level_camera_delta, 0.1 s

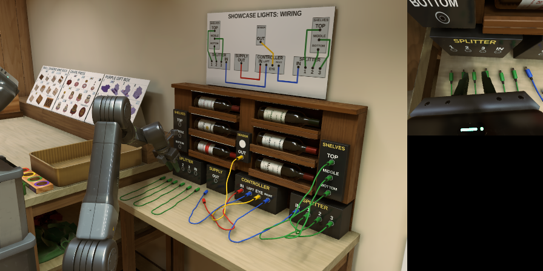R -124 554 1497, 31 85 43, 81 -1 -59, 30. Base. Camera 1414, 0 26 97, 100 -1 0

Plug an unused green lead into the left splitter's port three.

R497503505500500500500
